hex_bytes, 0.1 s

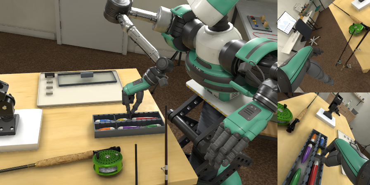R 21 630 906, -6 100 -8, -99 -6 -9, 0, tips 15 38 125, 17 51 126, 7 44 65, -10 42 58, -22 41 52. L 258 461 524, 1 100 -1, 88 -1 48, 96, tips 15 12 123, 21 -106 124, 4 -106 125, -13 -107 122, -28 -104 102. Base. Camera 1428, 4 52 86, 100 -9 0

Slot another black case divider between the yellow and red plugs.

8087FF80F8047DF7FDFFF800800800800800800800800800800800800800800800800800800800800800000800800800800800800800800800800800800800800800800800800
